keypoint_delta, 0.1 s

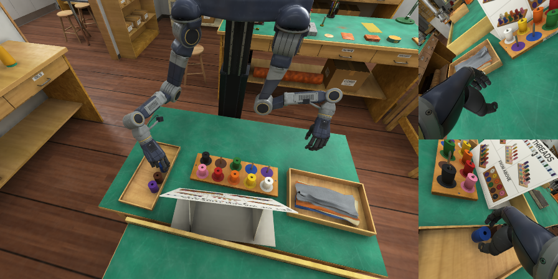R -222 769 493, 1 100 0, 67 0 -74, 50, tips 15 14 125, 24 79 125, 6 79 126, -10 40 66, -22 39 59. L 491 740 596, -12 99 2, 22 0 98, 47, tips 15 -16 124, 21 -78 125, 4 -78 125, -13 -78 122, -28 -80 109. Base. Camera 836, 0 77 64, 100 0 0

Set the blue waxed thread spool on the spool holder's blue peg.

R502511500496499504502499497t500499500i500500500r500500499l500500500 L501500500498500496500500504t500500500i500500500r500500500l500500500 B500500500
